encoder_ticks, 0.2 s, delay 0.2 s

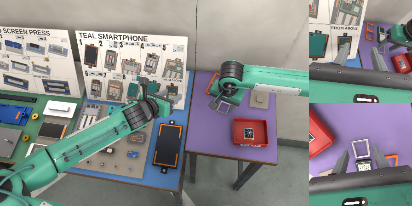R joints 84 17 -88 89 -96 90 -74, 593 -3 34, 0 -1 -100, 56 83 -1, 55. L joints 123 59 -133 122 63 -17 -126, 602 193 149, 60 -58 -56, -57 -80 22, 50. Torso joints 526. Base. Camera 150 190 937, 48 7 -88, -8 -99 -12
3005,2242,1044,3063,955,3077,1208,55,3447,2723,534,3437,2764,1852,615,50,526,0,0,2048

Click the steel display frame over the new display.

3000,2241,1041,3056,952,3072,1202,49,3447,2723,534,3437,2764,1852,615,50,526,0,0,2048
